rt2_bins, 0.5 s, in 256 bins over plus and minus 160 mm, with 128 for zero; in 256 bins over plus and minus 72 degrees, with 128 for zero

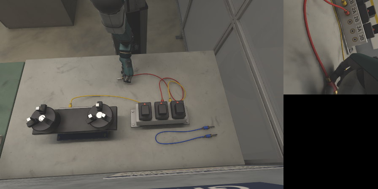R 357 -147 -3, 4 -42 -91, 100 8 0, 1, tips 18 34 105, 19 59 106, 7 43 71. Base. Camera 829 -185 844, -38 11 -92, 31 95 -1

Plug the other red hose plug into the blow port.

0 128 128 134 128 128 128 255 128 129 128 128 127 128 128 128 124 128 128 128
